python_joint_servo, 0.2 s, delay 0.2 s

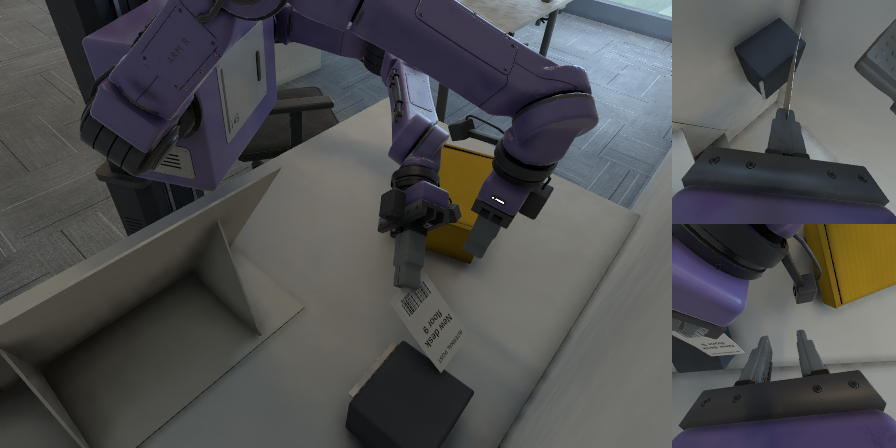R joints 145 -3 1 79 27 -82 47, 564 -213 165, -6 3 -100, 38 92 1, 36. L joints 84 -2 91 77 -76 -27 -66, 471 -306 151, 9 -92 -39, 54 -28 79, 0. Torso joints 647. Base. Camera 442 -681 596, -13 70 -70, 97 24 5
right.servo_j([2.529, -0.046, 0.026, 1.377, 0.475, -1.439, 0.827])
right.gripper.move(0.036)
left.servo_j([1.474, -0.033, 1.590, 1.341, -1.328, -0.473, -1.154])
left.gripper.move(0.000)
torso.move(0.647)
base.move(0.000, 0.000, 0.000)

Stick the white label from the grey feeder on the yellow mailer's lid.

right.servo_j([2.524, 0.023, -0.061, 1.371, 0.460, -1.444, 0.827])
left.servo_j([1.408, 0.288, 1.782, 1.468, -1.033, -0.734, -1.405])
